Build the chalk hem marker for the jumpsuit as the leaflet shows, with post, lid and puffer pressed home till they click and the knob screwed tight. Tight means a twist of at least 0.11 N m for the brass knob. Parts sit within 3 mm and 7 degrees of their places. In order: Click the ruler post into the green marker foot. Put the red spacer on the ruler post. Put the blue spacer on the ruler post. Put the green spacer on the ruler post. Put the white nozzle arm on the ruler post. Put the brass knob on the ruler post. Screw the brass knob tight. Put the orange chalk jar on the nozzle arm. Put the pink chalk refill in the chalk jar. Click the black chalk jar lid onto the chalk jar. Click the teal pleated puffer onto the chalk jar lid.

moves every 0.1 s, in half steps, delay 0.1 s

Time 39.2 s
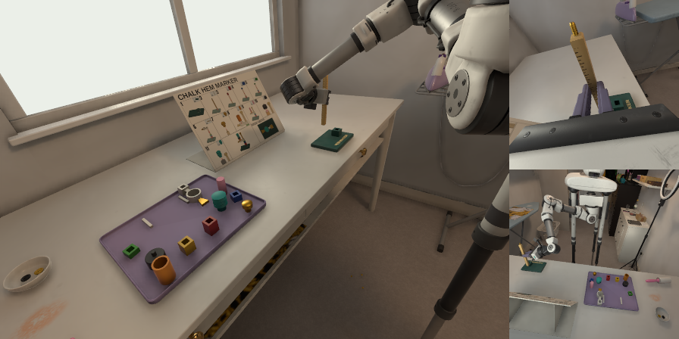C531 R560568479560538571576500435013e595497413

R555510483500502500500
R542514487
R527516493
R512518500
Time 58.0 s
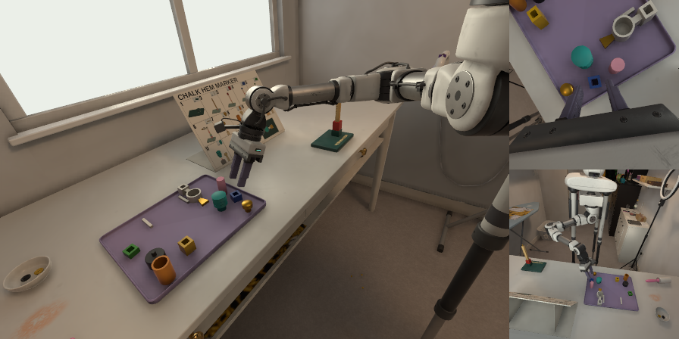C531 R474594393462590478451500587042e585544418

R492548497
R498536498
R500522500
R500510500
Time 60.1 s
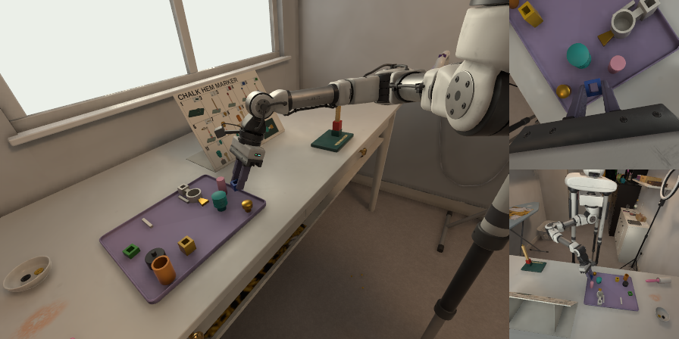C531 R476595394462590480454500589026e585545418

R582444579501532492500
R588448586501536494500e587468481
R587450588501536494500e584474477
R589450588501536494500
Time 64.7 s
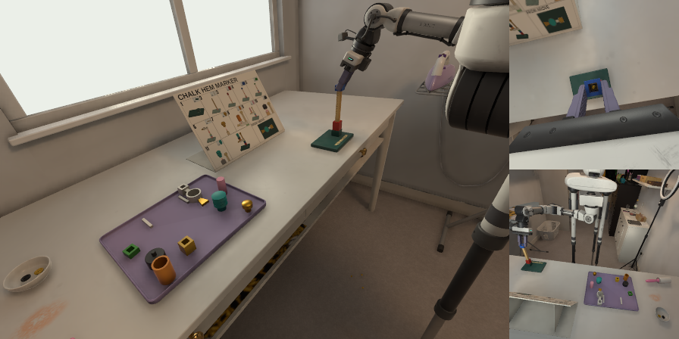C531 R570558476467590528565500576026e643525391

R500524500
R500550500
R500570500
R500572500
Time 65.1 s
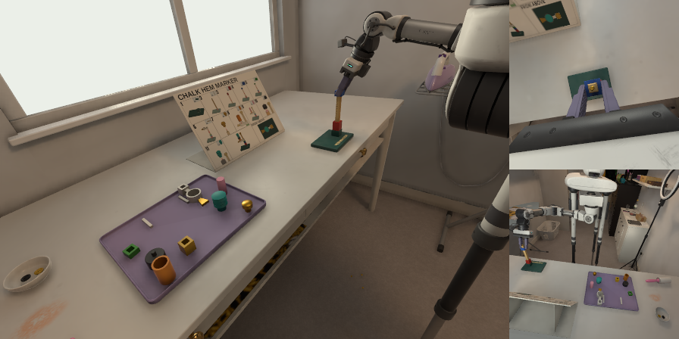C531 R571564476467590528565500576026e643527390

R500576498e503546492
R500574498
R502570500
R502560500
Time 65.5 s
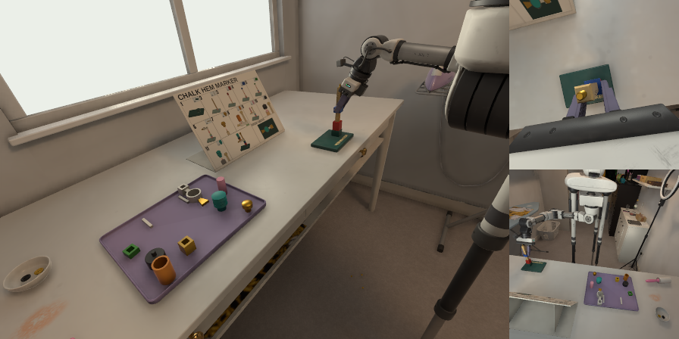C531 R570580476467590528565500576026e644536389

R500544498
R500528498
R500514498
hold
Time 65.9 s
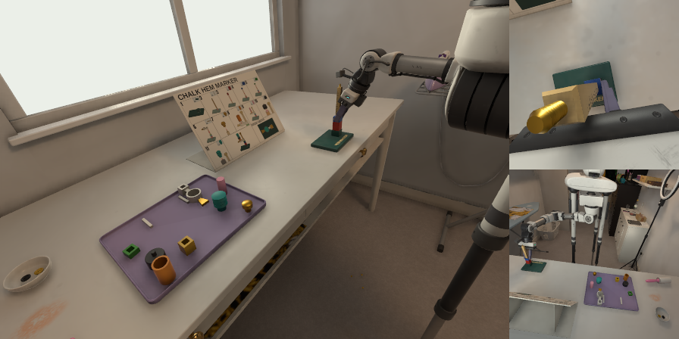C531 R570587476466590528565500576026e644541388

hold
R500510498498500498512
hold
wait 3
R500502502500500500500
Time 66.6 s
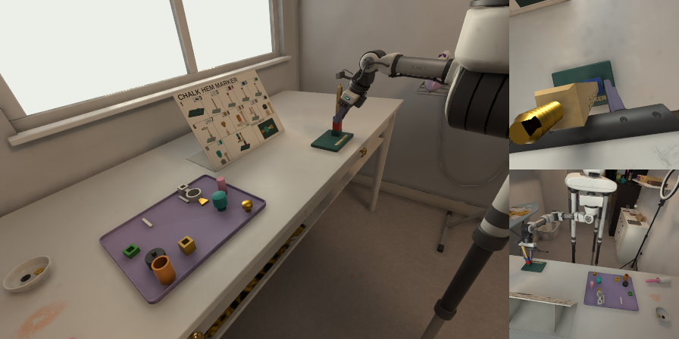C531 R571589476467590528565500576038e644541388

Re498508500
Re494526499
Re490540499
R502496498e490542497
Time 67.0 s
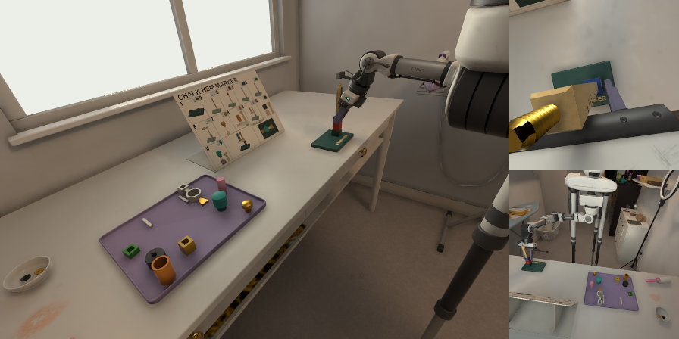C531 R571589476467590528565500576038e643544388

R509474491
R518450484e508504489
R525430479e504516488
R525422475e495536491
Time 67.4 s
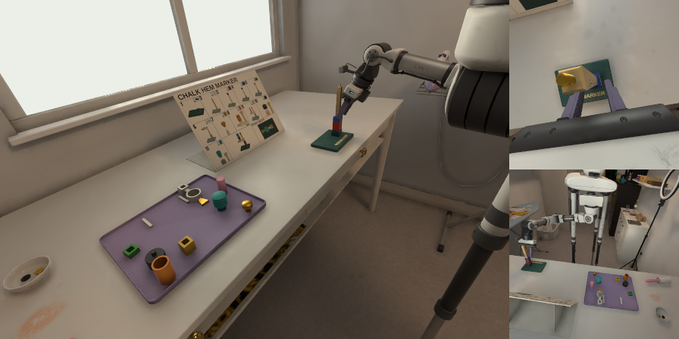C531 R573581474467590528565500576038e643548387

R519420466e492530497
R502426456e496514499
R459454440
R417486427500498500500e497498504
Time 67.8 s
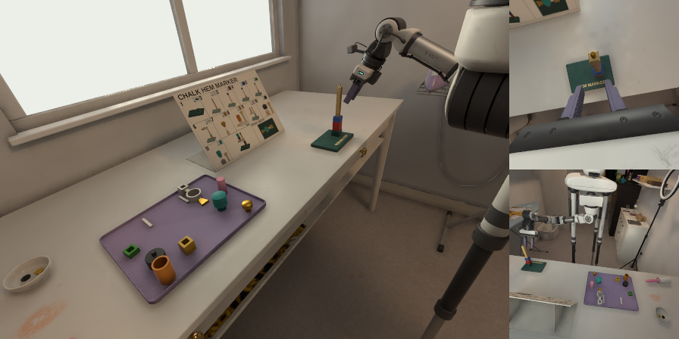C531 R575566466467590528565500576038e642554385

R394506419500496500500e491502509
R390512417
R388514417498496500500
R388514419
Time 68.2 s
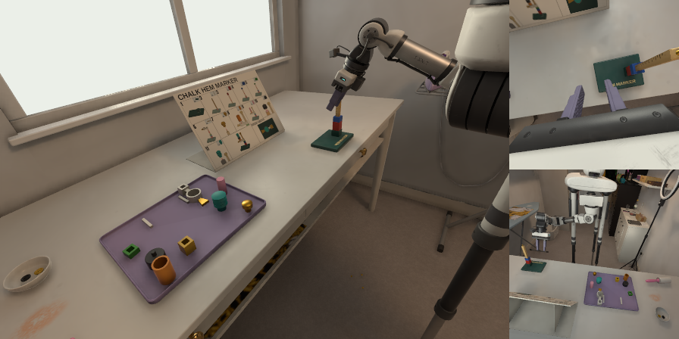C531 R554567449467590528564499577038e640554387

R388512419500496502500
R390512419500496502500
R390514419
R390514419500498500500
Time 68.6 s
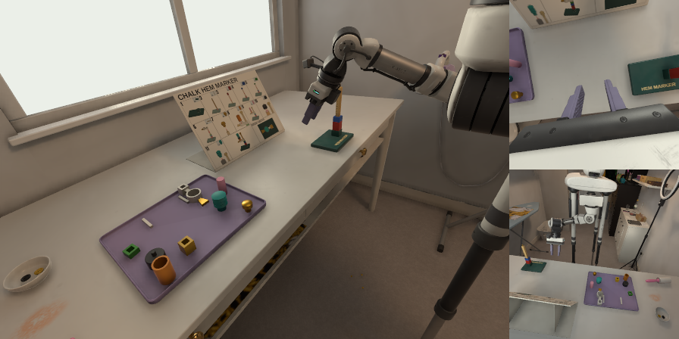C531 R531569432466590527562500579038e631555396

R390514419500496500500
R390514419e400500557
R390514419500496502500
R388516417
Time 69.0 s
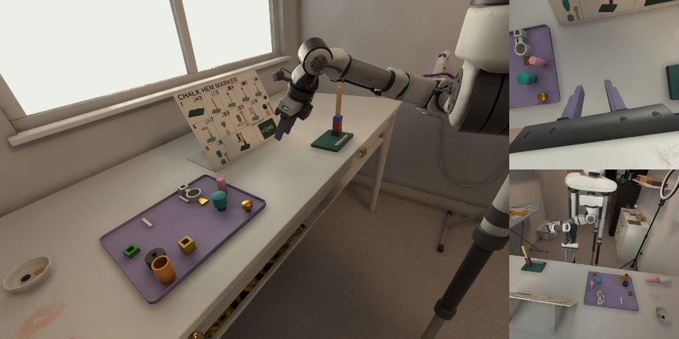C531 R508572415466590526560500580038e613554408

R390516419500496500500
R390516419
R390516419
R390516419500496502500
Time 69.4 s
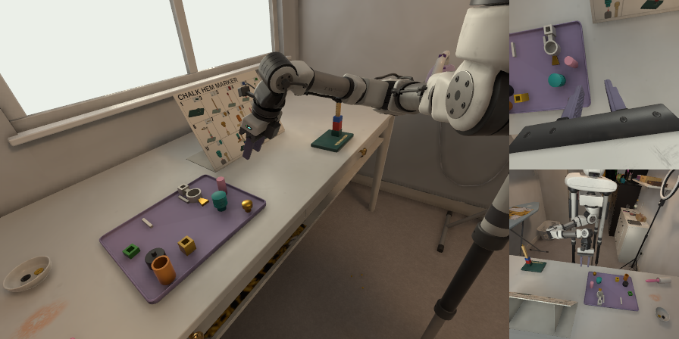C531 R484576398465590526559499581038e586552416

R390518419
R392518419500496502500
R390518419e369504471
R390518419500496502500
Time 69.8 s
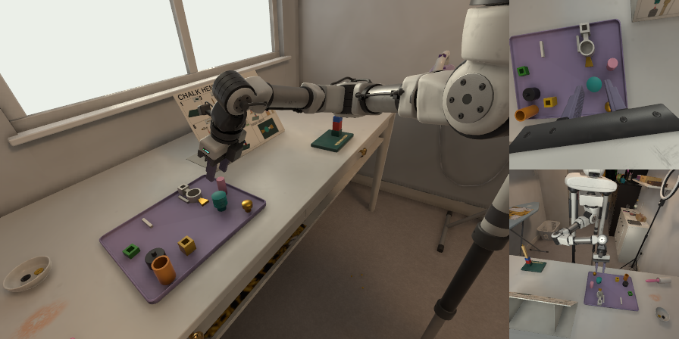C531 R461579381464590525557500582038e558550416

R390520419
R390518419500496500500
R390518419
R391518421500496502500
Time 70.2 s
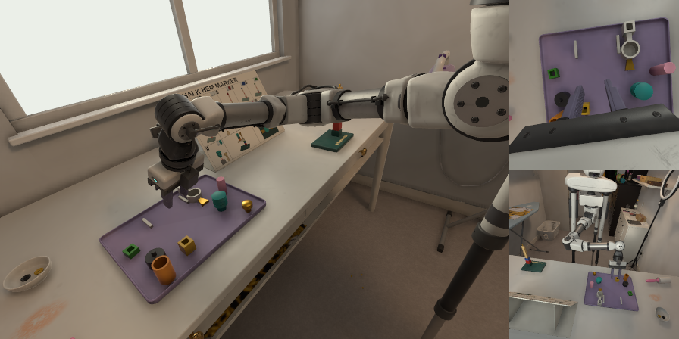C531 R438583364464590524555499584038e531550406

R395522426
R404528433
R433538457500498502500
R464544483
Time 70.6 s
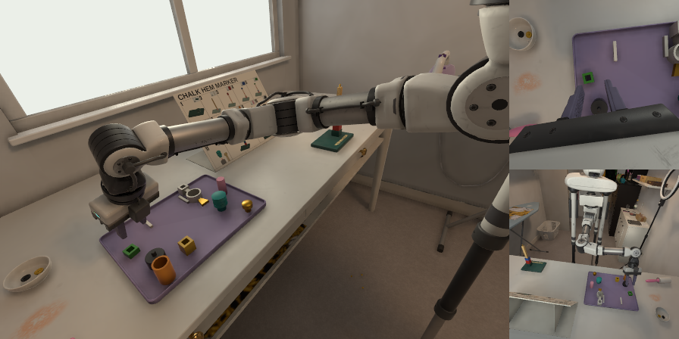C531 R418589348464590524554500584038e511548390

R486534500
R496516503
R499504504
hold
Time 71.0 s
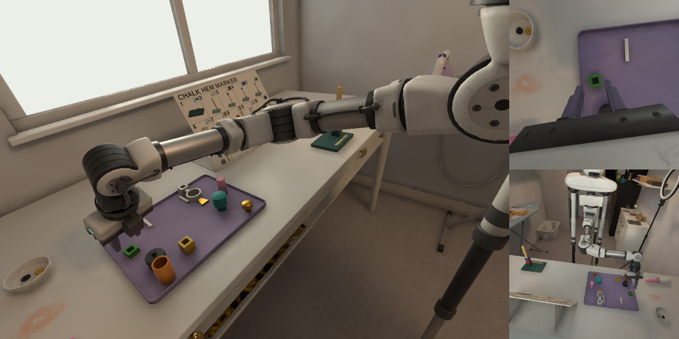C531 R415594348463590523553500585038e509550386

hold
hold
hold
R493520505
R485538508
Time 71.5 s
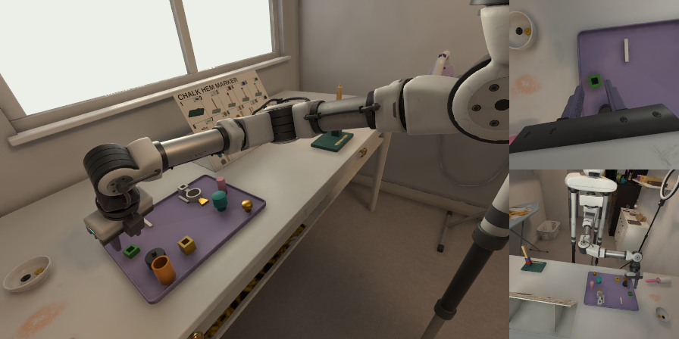C531 R415595348463590523553500585038e509550387

R485548508
R489544505
R496532503
R498518500
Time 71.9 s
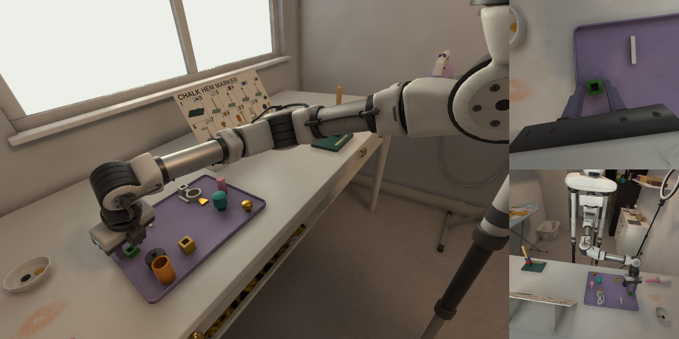C531 R412604349463590523553500585038e509553385

R500508500
hold
hold
R500498500500500500484
hold
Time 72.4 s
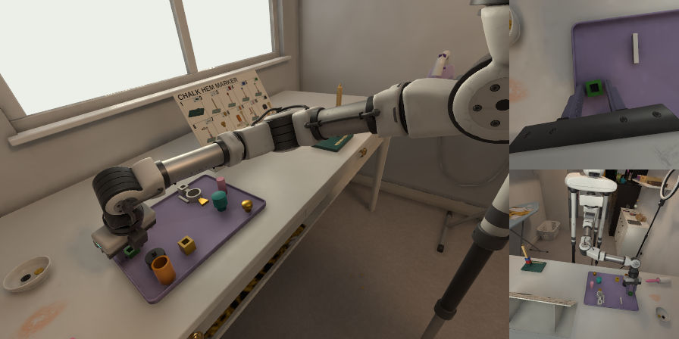C531 R412605349463590523553500585038e509554385

R500500500
hold
hold
hold
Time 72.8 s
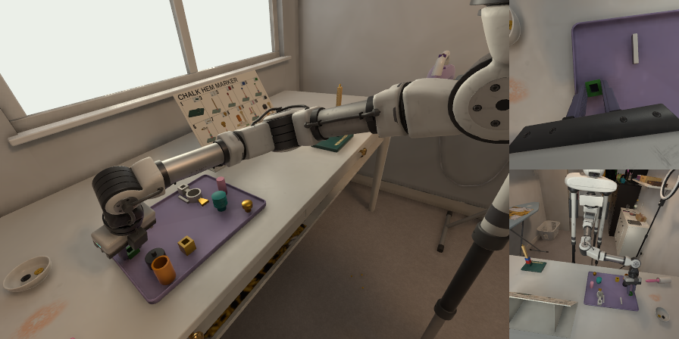C531 R412605349463590523553500585026e509554385

hold
R500500500500500500494
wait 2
R500474500500500500506
R505448505
R525434521
R551436545500502500500
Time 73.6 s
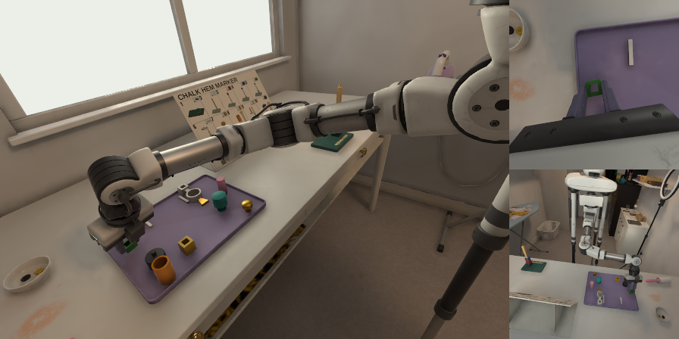C531 R413599350463590523553500585026e509552386

R574448566
R590460580500504498500
R598466585e594504571
R600466586e601506564
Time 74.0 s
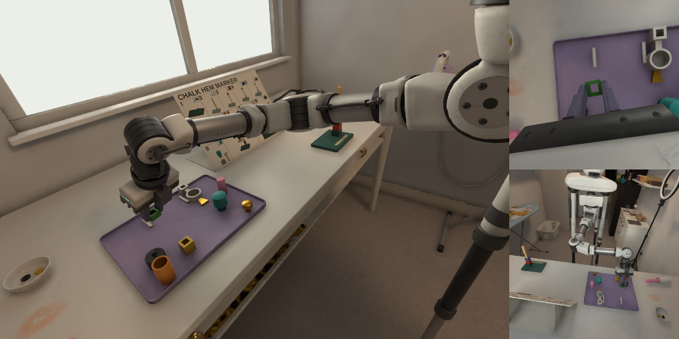C531 R429588364463590524555500584026e521549399

R600468586500502498500
R599468588500504498500
R597468587
R599468588500504500500
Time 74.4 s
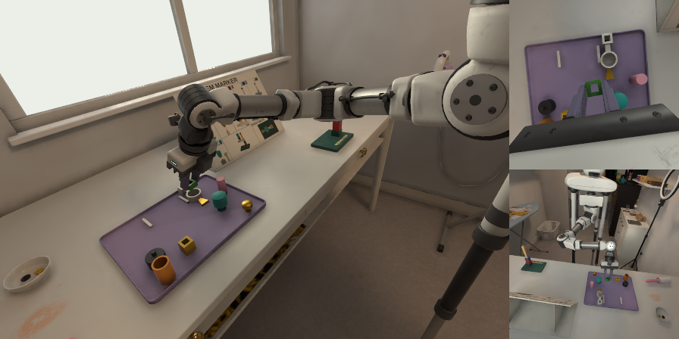C531 R449581382464590525556500583026e542550411

R599468588
R600468586500504498500
R600468586
R600468586500504498500
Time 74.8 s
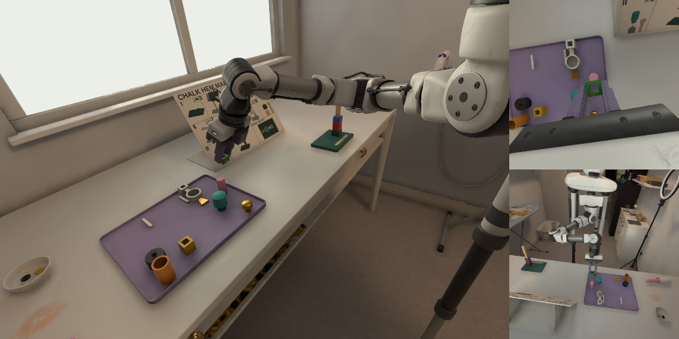C531 R470574400464590526558500581026e567549417

R597468587e612500495
R597470587500502500500e607504486
R598472585498502500500e604504479
R600470586500504500500e598498475
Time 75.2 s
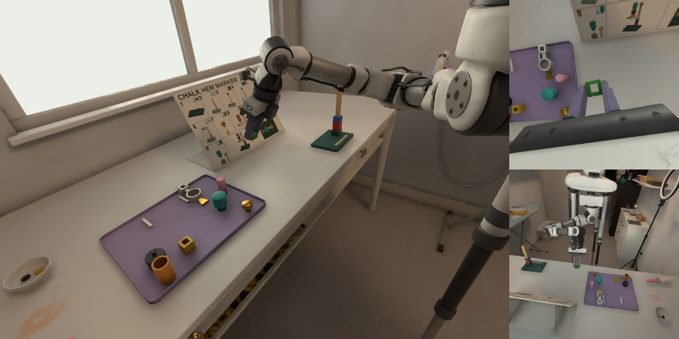C531 R490568418465590526559500581026e591549417

R600470586500504498500e588494473
R598472585500504498500e578494472
R598472585e570494471
R599472588500504500500
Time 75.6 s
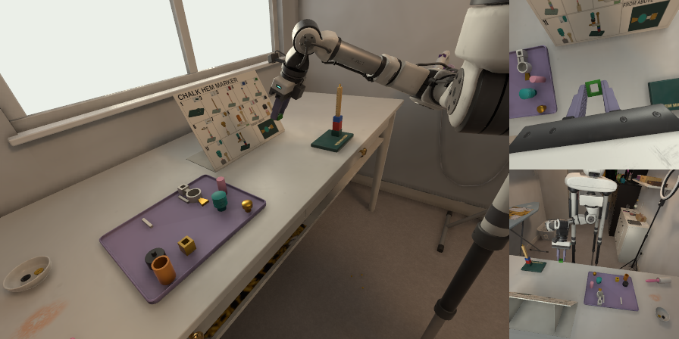C531 R511562436466590527561500579026e610548411

R600472586
R598472585
R598472585500502500500
R600472586500504500500
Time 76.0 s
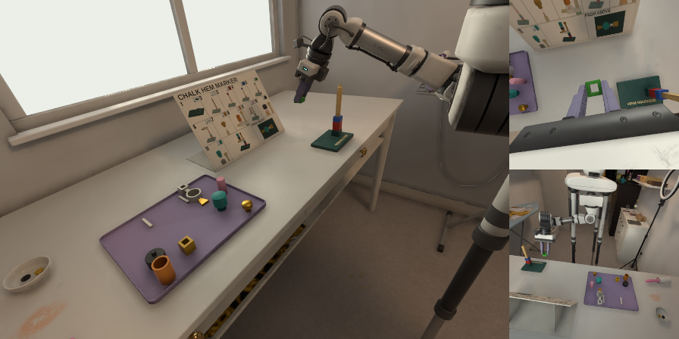C531 R532556454466590527562500578026e622546405

R600472586502504500500
R598474585502504498500
R594478583
R587484576
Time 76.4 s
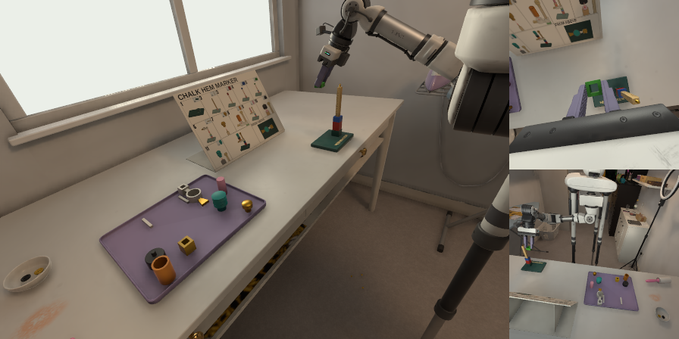C531 R553550472467590528564500577026e629542402

R567496559500502500500e502496498
R547506540
R523508521
R509504509
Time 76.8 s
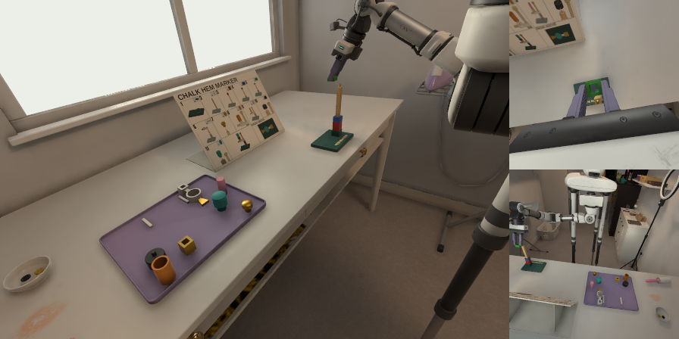C531 R565550483467590528565500576026e629540402

R502500502
hold
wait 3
R511502481
R521504464
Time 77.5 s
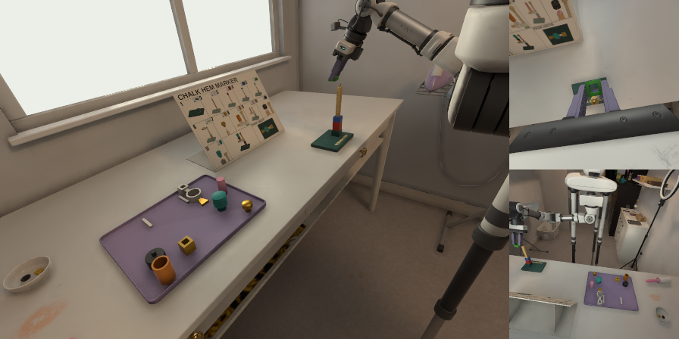C531 R566550484467590528565500576026e629539402

R523512465
R516520474
R506526487
R503524496
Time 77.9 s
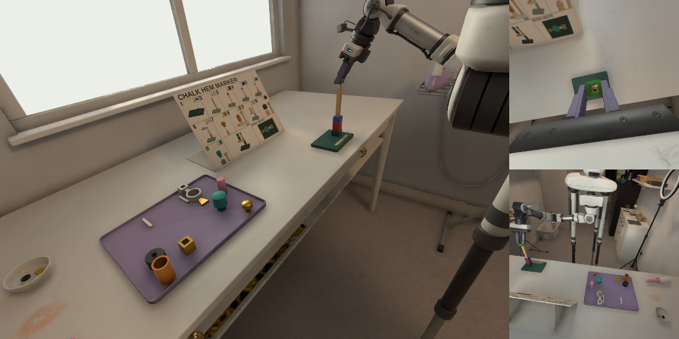C531 R570552477467590528565500576026e634543397

R500520500
R500516500
R500510500
R500504500
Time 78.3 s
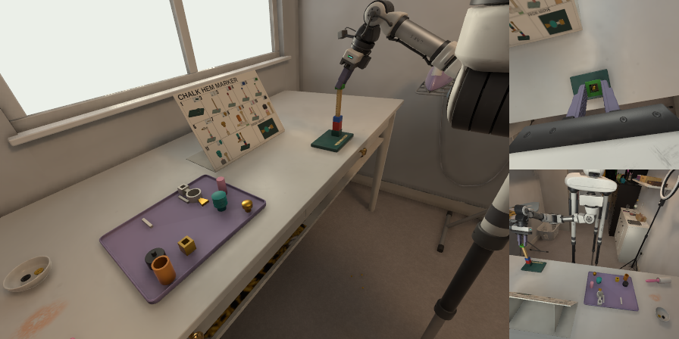C531 R570556477467590528565500576026e635546395

hold
hold
R500520500
R500542500
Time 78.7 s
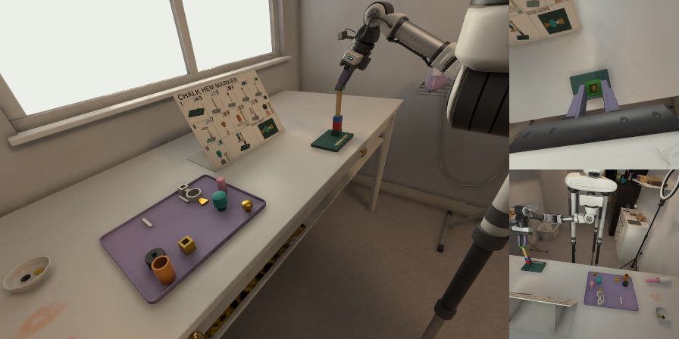C531 R570557477467590528565500576026e635546395

R500560498
R500564498
R500566500
R500564500
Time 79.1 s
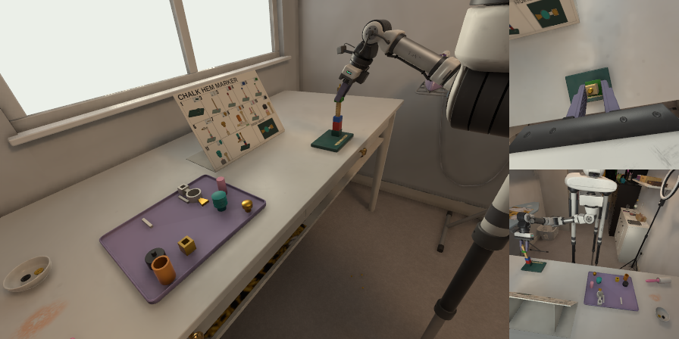C531 R570569477467590528565500576026e636553393

R500558498
R500546498
R500534498
R500524498
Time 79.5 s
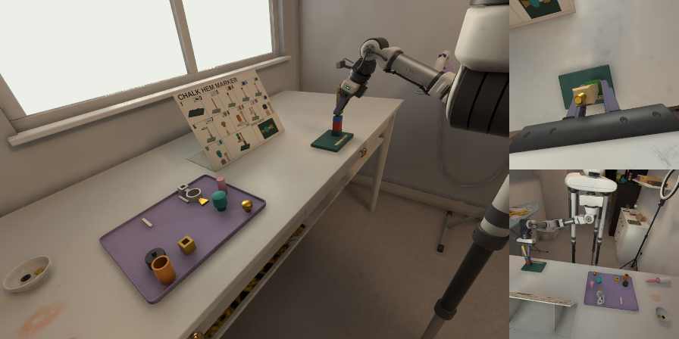C531 R570580477467590529565500576026e635559390

R500514498
hold
hold
R500506498498500498512
hold
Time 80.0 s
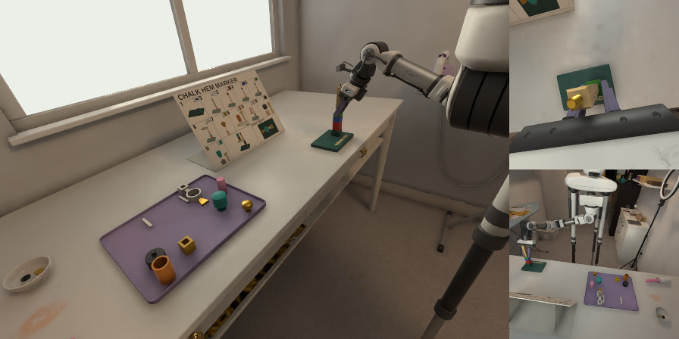C531 R570582477466590529565500576026e635561389

hold
hold
R509488493
R525470481
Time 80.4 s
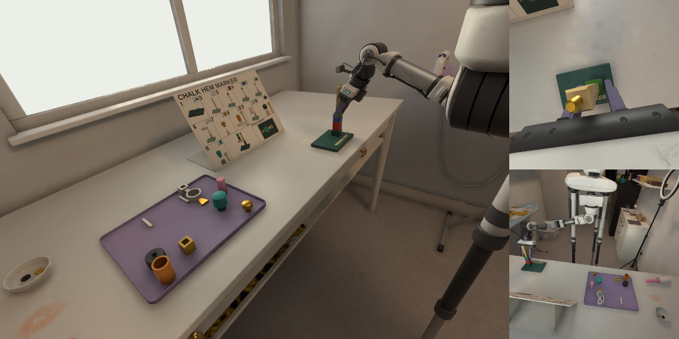C531 R570583476467590528565500576038e635561389

R521458462
R498456441
R457466430
R417480427e489514505
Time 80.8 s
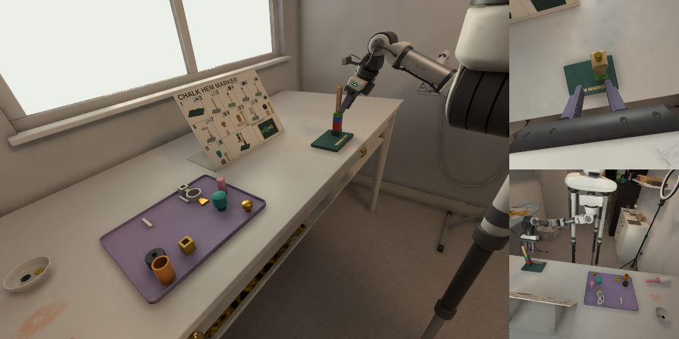C531 R572575467467590528565500576038e639559385

R391492427500500502503
R381498426
R383498426
R381498426500498500500
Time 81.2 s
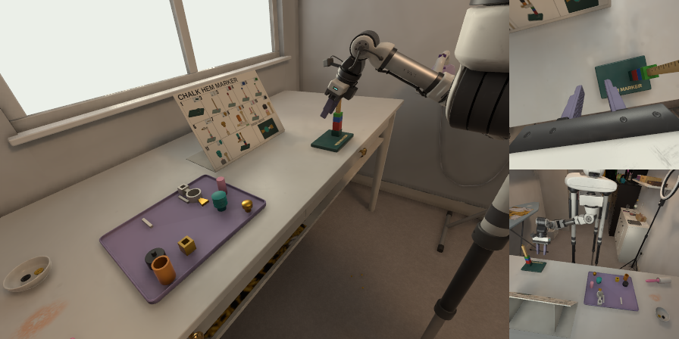C531 R549573452467590529565500576038e635562388

R380498430
R380500434502500502500
R377500437
R375502439
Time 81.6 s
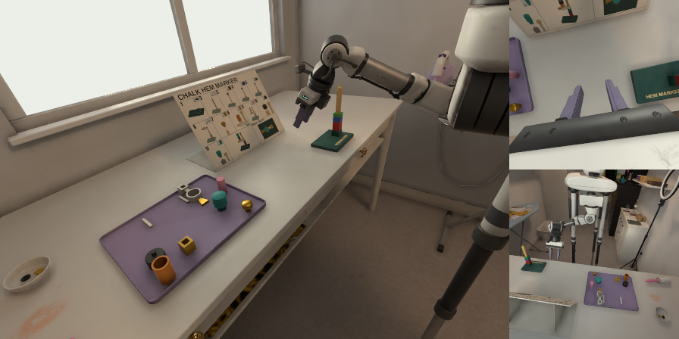C531 R525572437466589530565499576041e624560399

R374504443500498502500e398494555
R374504447e389494550
R371506451
R369508453
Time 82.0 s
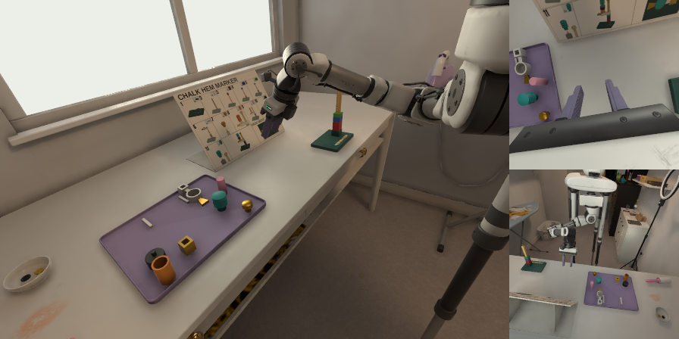C531 R498573425466589529565500576041e603559410

R369510456502500502500
R368512460
R368512462
R368512464
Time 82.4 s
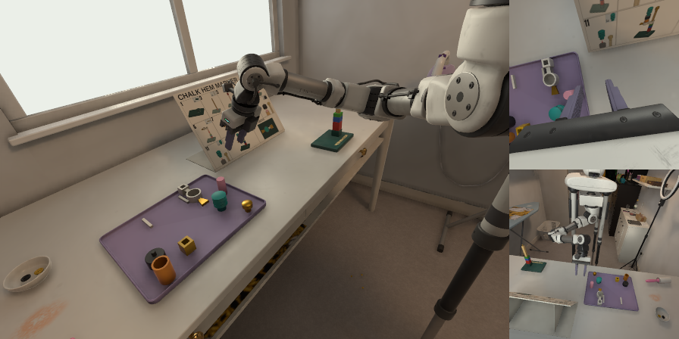C531 R471576416466589530565500576041e577555416

R367512466502500502500
R367512466
R377524468
R394544474
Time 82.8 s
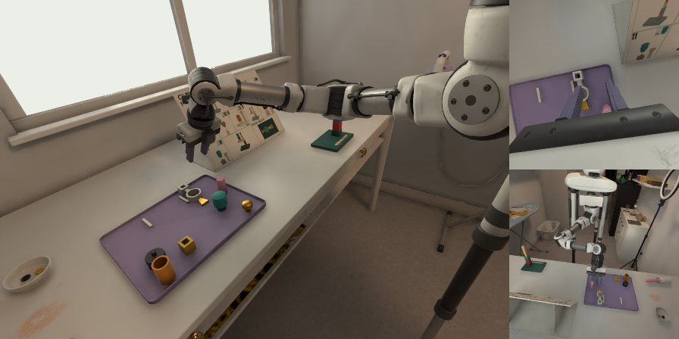C531 R443578409465589530565499576041e550551414

R427558484
R467562494
R494548501
R503526504
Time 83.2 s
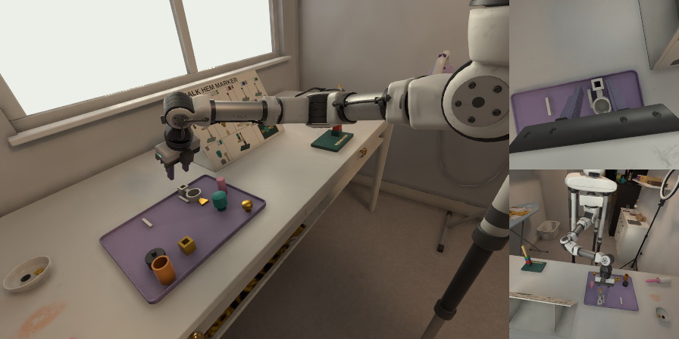C531 R430590405465589530565499576041e537552408

R502508502
hold
hold
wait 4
R495522505
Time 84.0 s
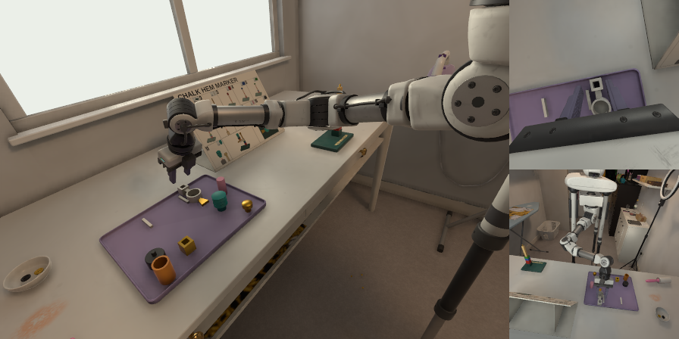C531 R431592405465589530565500576041e538554408

R489544511
R489554511500502500500
R493550507
R497536504
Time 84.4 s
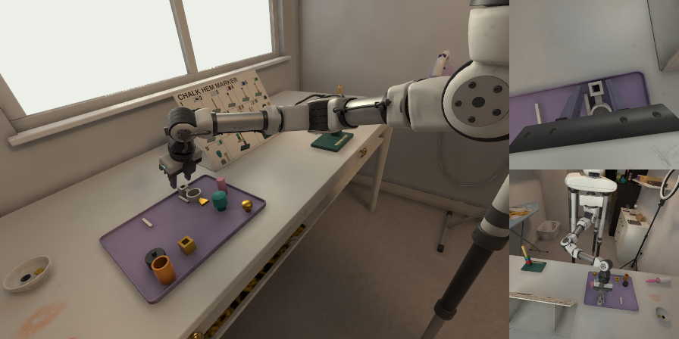C531 R429599407465589530565500576041e537557406

R500522500
hold
hold
R500500500
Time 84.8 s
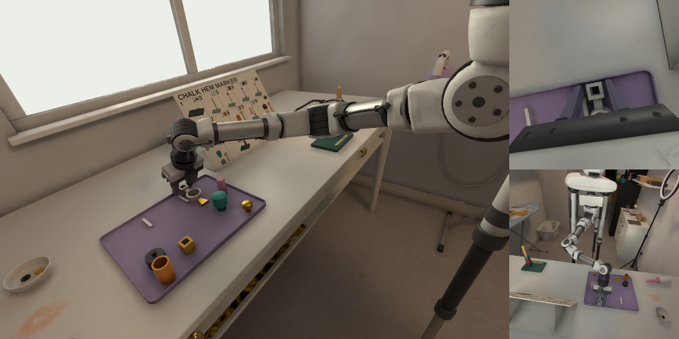C531 R429604407465589531565500576041e537559405

R500500500500500500479
hold
hold
hold
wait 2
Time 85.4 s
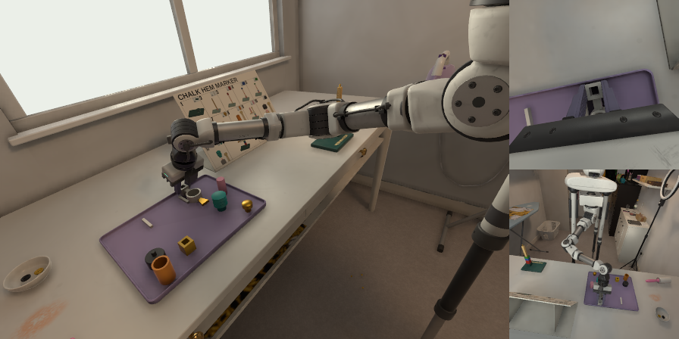C531 R429604407465588531565500576026e537559405

R500500500500500500492
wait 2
R500472500500500500504
R506446503500502500500
R531430512496510499500
R559432526494520497500e534486521
